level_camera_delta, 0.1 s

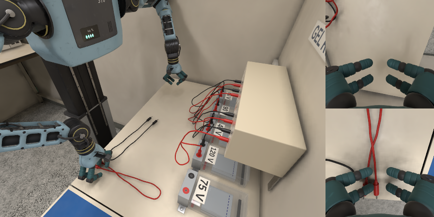R -249 580 335, 12 99 -4, -34 0 -94, 23, tips 19 -20 109, 19 20 109, -19 20 109, -19 -19 108. L 70 493 839, 13 99 -7, -91 15 38, 24, tips 19 20 109, 19 -20 109, -19 -21 109, -19 20 109. Base. Camera 580, -1 63 78, 100 2 0

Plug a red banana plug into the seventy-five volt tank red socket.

R502506505500500500501t500500500i500500500m500500500r500499501 L500500500500500500501t500501500i500500500m500500500r500501500 B500500500
